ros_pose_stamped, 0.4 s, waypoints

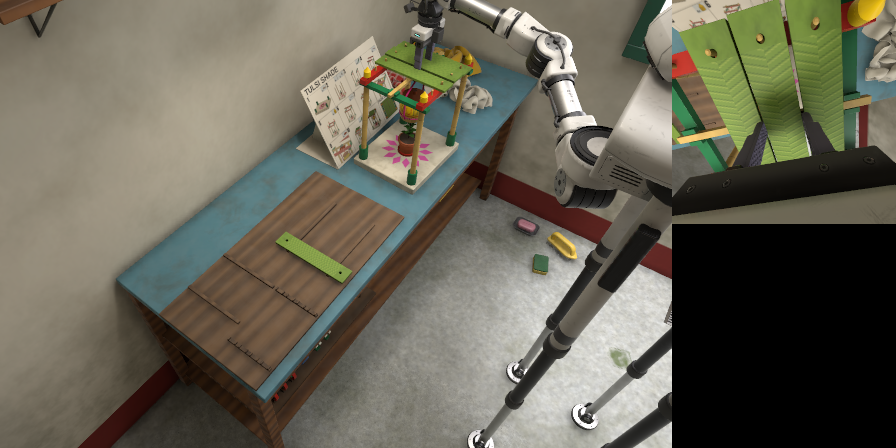R 810 -313 368, 0 0 -100, -6 -100 0, 49. Base. Camera 229 929 1189, 38 -52 -76, -81 -59 -1
pose: {position: {x: 0.8095, y: -0.3128, z: 0.3680}, orientation: {x: -1.000, y: 0.031, z: -0.001, w: 0.001}}
gripper: {position: 0.0490}
base: {forward: 0.0000, left: 0.0000, turn_left: 0.000}

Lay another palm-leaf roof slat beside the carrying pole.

pose: {position: {x: 0.8095, y: -0.3127, z: 0.3680}, orientation: {x: -1.000, y: 0.031, z: -0.001, w: 0.001}}
gripper: {position: 0.0640}
base: {forward: 0.0001, left: 0.0001, turn_left: 0.000}
